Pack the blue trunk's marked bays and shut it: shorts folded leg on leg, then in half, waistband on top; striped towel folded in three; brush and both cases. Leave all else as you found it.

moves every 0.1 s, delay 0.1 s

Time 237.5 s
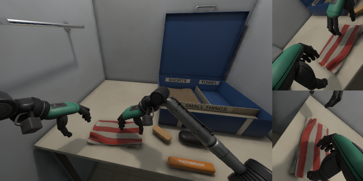C530 R494595325500600500404500529072t515503624i521590625m504591625r487591621l473590609e575581272 L443579318507599510446512417062t515492624i521415626m504414625r487414622l472412609e396589237 E500515

R498503509500484500500 L498494503501502500500
R499502506500489500500 L498496502
hold
hold
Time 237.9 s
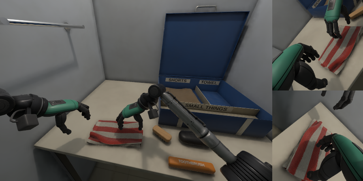C530 R493596329500600499400500507072t515503624i521590625m504591625r487591621l473590609e571578276 L443577319507599511445513418062t515492624i521415626m504414625r487414622l472412609e396588239 E500515

hold
hold
hold
R501501500 L501500500
hold
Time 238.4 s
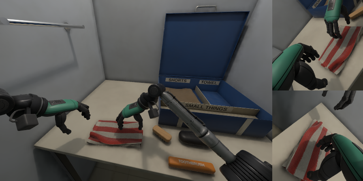C530 R493596329500600500400500507072t515503624i521590625m504591625r487591621l473590609e571578276 L443577319507599511445513418062t515492624i521415626m504414625r487414622l472412609e396588239 E500515

hold
hold
R499503500
R498506500
R498508500500499500500
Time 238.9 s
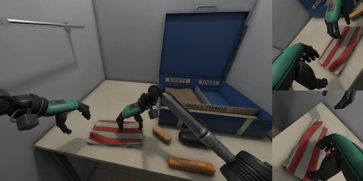C530 R493597329500600500400500507072t515503624i521590625m504591625r487591621l473590609e571578276 L443577319507599511445514418062t515492624i521415626m504414625r487414622l472412609e396588239 E500515

R499507501
R499507501
R498508500
R498508500
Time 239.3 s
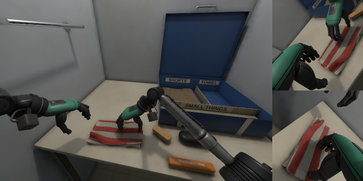C530 R492600329500600499400500506072t515503624i521590625m504591625r487591621l473590609e571579275 L443577319507599511445514418062t515492624i521415626m504414625r487414622l472412609e396588239 E500515

R498508500500499500500
R498508500
R499507500
R499504500
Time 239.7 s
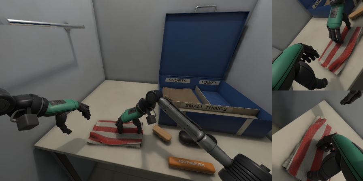C530 R491604329500600499400500505072t515503624i521590625m504591625r487591621l473590609e570580274 L443577319507599511445514418062t515492624i521415626m504414625r487414622l472412609e396588239 E500515

hold
R500500500
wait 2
R500501500
R500503500m501501500
R500504500
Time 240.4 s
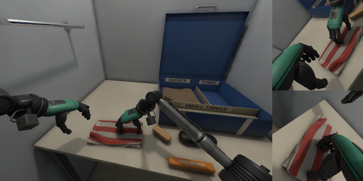C530 R491604330500600500400500505073t515503624i521590625m504590625r487591621l473590609e570581274 L443577319507599511445514418062t515492624i521415626m504414625r487414622l472412609e396588239 E500515

R500504500
hold
Rt500501501m500501501
R500502500500500500500i500501501
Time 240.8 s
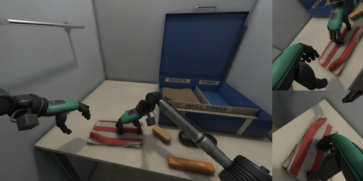C530 R491605330500600500400500505073t515503625i521590625m504590625r487591621l473590609e570581274 L443577319507599512445514418062t515492624i521415626m504414625r487414622l472412609e396588239 E500515

hold
Rt500502500i500496500m500498500r500497500l500498500
R499503500i500497500m500495500r500495500l500496500
R498504500i500497500r500495500
R497504500t500503500i500496500m500495500r500495500
R497504500t500504500m500495500r500495500
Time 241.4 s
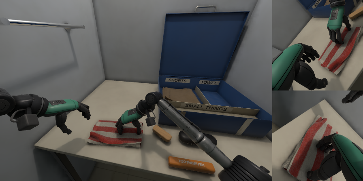C530 R491605330500600500400500505070t515503625i521587626m504587625r487587621l474583611e570581274 L443577319507599511445514418062t515492624i521415626m504414625r487414622l472412609e396588239 E500515

R497504500i500496500m500495500r500495500
R497503500t500504500i500495500m500495500r500495500l499508498
R497503500t500505500i500495500m500495500r500495500
R497504500t500505500i500495500m500495500r500495500
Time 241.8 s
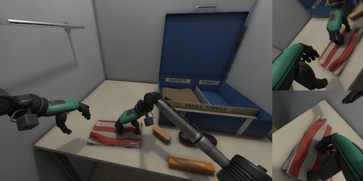C530 R489605330500600500400500505063t515504624i521582626m504582625r487581621l474585610e569581274 L443577319507599512445514418062t515492624i521415626m504414625r487414622l472412609e396588239 E500515

R497504500t500505500i500495500m500495500r500495500
R498503500t500506500i500495500m500495500r500495500
R498503500i500495500m500495500r500495500
R497504500t500506500i500495500m500495500r500495500
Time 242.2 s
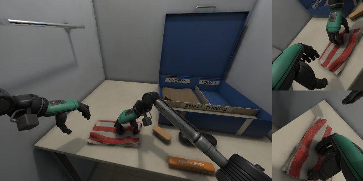C530 R488605330500600500400500505054t515507624i521577626m504577625r487575622l473591609e568581275 L443577319507599512445514418062t515492624i521415626m504414625r487414622l472412609e396588239 E500515

R497504500t500506500i500494500m500496500r500495500
R497503500t500506500i500494500m500496500r500495500
R498503500t500506500i500494500m500496500r500495500
R498504500t500506500i500494500m500496501r500495500
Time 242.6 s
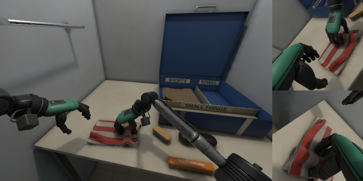C530 R486605330500600500400500505045t515512624i521571626m504571625r487569622l473591609e567581275 L443577319507599512445514418062t515492624i521415626m504414625r487414622l472412609e396588239 E500515

R497504500t500506500i500493500m500496501r500495500
R497504500t500506500i500493499m500496500r500495500
R497504500t500506500i500493499m500495500r500495500
R498504500t500506500i500493500m500495500r500494500
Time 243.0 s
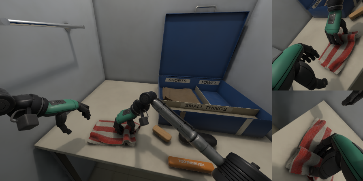C530 R485605330500600500400500505035t515516624i521564626m504566625r487563622l473591609e566581276 L443577319507599512445514418062t515492624i521415626m504414625r487414622l472412609e396588239 E500515

R497504500t500506500m500496500r500494500
Rt500506500i500494500m500495500r500494500
R499504500t500507499i500493499m500496500r500494500
Rt501507499i500492499m500496500r500494499
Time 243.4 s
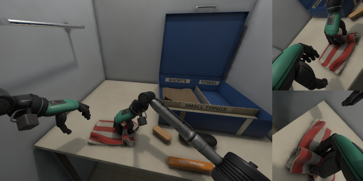C530 R484605330500600500400500505025t514519625i521558626m504560625r487556622l472591609e565580276 L443577319507599512445514418062t515492624i521415626m504414625r487414622l472412609e396588239 E500515

R500504500t501507500i500493499m500495500r500494499
Rt501502500i500493499r500494500
Ri499497499m500495500
Rm500495500
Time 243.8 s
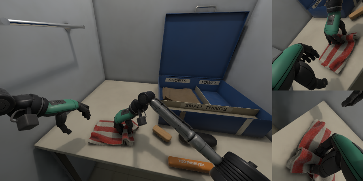C530 R484605330500600500400500505019t515520625i522553626m504555625r487550622l472591609e565580276 L443577319507599512445514418062t515492624i521415626m504414625r487414622l472412609e396588239 E500515

Rm500494500
Rm500494500
Rt501511499i500496499m500498499
Rt502525494i499489495m500495496l500499500
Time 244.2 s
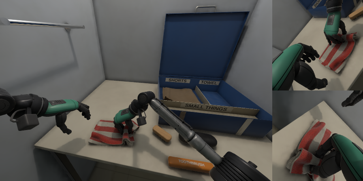C530 R483605330500600500400500505016t514519625i521549625m504551626r487547622l472591609e565580276 L443577319507599512445514418062t515492624i521415626m504414625r487414622l472412609e396588239 E500515

Rt504537488i498482491m501491494l500498501
Rt504539486i498480490m501490495l500498501
Rl500498501
R500501499t504536486i497480490m500490495l500499500
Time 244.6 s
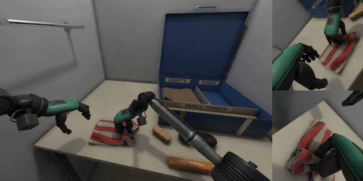C530 R484605330500600500400500505009t515525624i521548625m505549625r487547622l472589609e565580276 L443577319507599512445514418062t515492624i521415626m504414625r487414622l472412609e396588239 E500515

R499496499t504537485
R499492500t504537485m499489495
R499489500
R499488500t504538485m497489495
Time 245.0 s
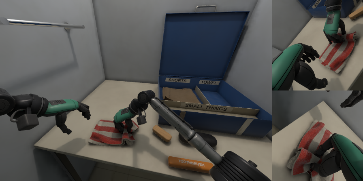C530 R484603330500600500400500505008t515526624i522548625m508549625r487547622l472585610e565580276 L443577319507599511445513418062t515492624i521415626m504414625r487414622l472412609e396588239 E500515

R499487500
R499487500m497489494
R499487500t504538484
R499488500m498488494
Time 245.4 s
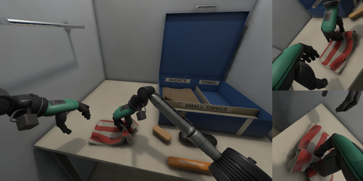C530 R483599330500600500400500505008t515526625i522548625m507549626r487547622l472585610e564578277 L443577319507599511445514418062t515492624i521415626m504414625r487414622l472412609e396588239 E500515

R498488500
R499491499t504539484
R499495499
hold
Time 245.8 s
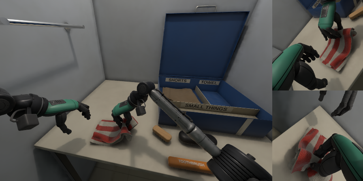C530 R483594330500600500400500505007t515526624i522548625m504548626r487547622l472585610e563576279 L443577319507599511445514418062t515492624i521415626m504414625r487414622l472412609e396588239 E500515

hold
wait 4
R499492500500500501500
R497485500500500502500
R496481500
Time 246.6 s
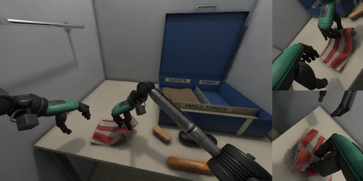C530 R482593330499600500400499505007t515526625i522548625m504548626r487547622l472585610e563576279 L443577319507599511445513418062t515492624i521415626m504414625r487414622l472412609e396588239 E500515

R496482499500500502500
R496481500501500503500
R496481500
R496481499500500502500
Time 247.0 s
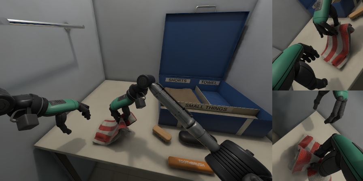C530 R480585330496600500400496505007t515526625i522548625m504549626r487547622l472585610e562573280 L443577319507599511445514418062t515492624i521415626m504414625r487414622l472412609e396588239 E500515

R495482499500500503500e503488506
R495481499e506485507
R497481500500500502500e504487506
R501480500500502503500e503492503
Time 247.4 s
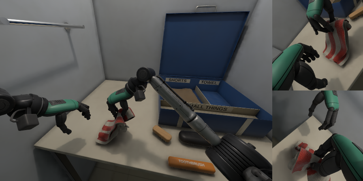C530 R478577330493600501400493505007t515526624i522548625m504549626r487547622l472586610e562568283 L443577319507599511445514418062t515492624i521415626m504414625r487414622l472412609e396588239 E500515

R504477500500504504500e506494502
R505475499500505504500e509491502
R506476500500505503500e509491502
R506476500501505503500
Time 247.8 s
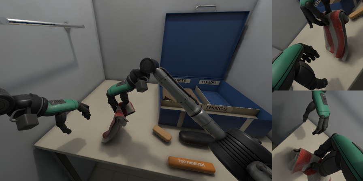C530 R479568330488599501401488510007t515527624i522549625m504549626r487547622l472586610e564565284 L443577319507599511445514418062t515492624i521415626m504414625r487414622l472412609e396588239 E500515

R505477500501505503500
R505475500501505503500
R506475500500506504500
R506476500500506504500
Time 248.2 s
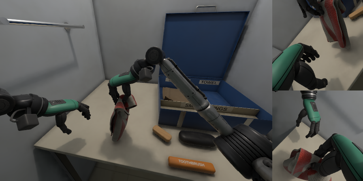C530 R481558330484599503403484517007t514527624i522549625m504549627r487547622l472586610e567562285 L443577319507599511445513418062t515492624i521415626m504414625r487414622l472412609e396588239 E500515

R507477500501506503500
R514482502501507503500
R521487503501509503500
R526490505502510503500
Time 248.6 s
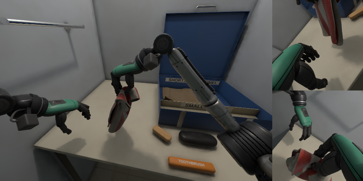C530 R485549331479598506406479525007t514527624i522549625m504549627r487547622l472586610e570560285 L443577319507599511445514418062t515492624i521415626m504414625r487414622l472412609e396588239 E500515

R526490505502511503500
R526490505502511503500
R526490505502511503500
R526490505502510503500
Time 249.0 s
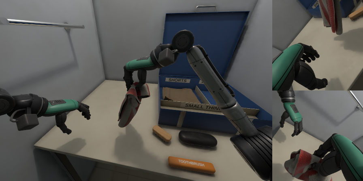C530 R495545333476596512412474539007t513527624i522549625m504549627r487548622l472586610e577561282 L443577319507599511445514418062t515492624i521415626m504414625r487414622l472412609e396588239 E500515

R526490505502510503500
R526490505502511502500
R526489504502511502500
R526489504502511503500
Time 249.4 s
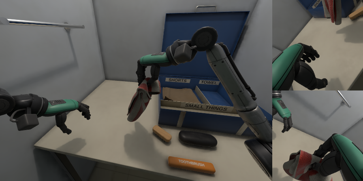C530 R506541336475595518420469551007t513527624i522548625m504550627r487548622l472586610e585562279 L443577319507599511445514418062t515492624i521415626m504414625r487414622l472412609e396588239 E500515

R526490505502510503500
R526491505502510503500
R526490505502511503500l501502499
R525490505502511503500
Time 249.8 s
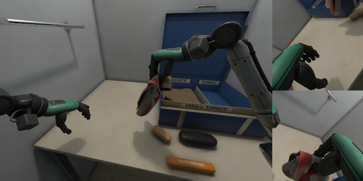C530 R517537338474593525430464561007t512528624i522548625m504550627r487548623l472586610e591562276 L443577319507599511445514418062t515492624i521415626m504414625r487414622l472412609e396588239 E500515

R525490505502511503500
R525490504502511503500
R524490504502510502500
R516493503501506501500
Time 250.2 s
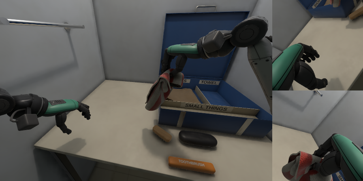C530 R528533340474591532442459571006t511528624i522548625m504550627r487548623l472586610e596562272 L443577319507599511445514418062t515492624i521415626m504414625r487414622l472412609e396588239 E500515

hold
hold
hold
hold
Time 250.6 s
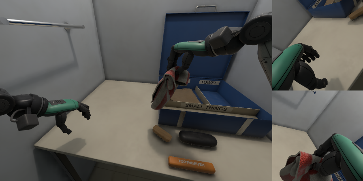C530 R532531341475591534446458573006t511528624i522548625m504550627r487548623l472586610e598561271 L443577319507599511445514418062t515492624i521415626m504414625r487414622l472412609e396588239 E500515

hold
hold
hold
hold
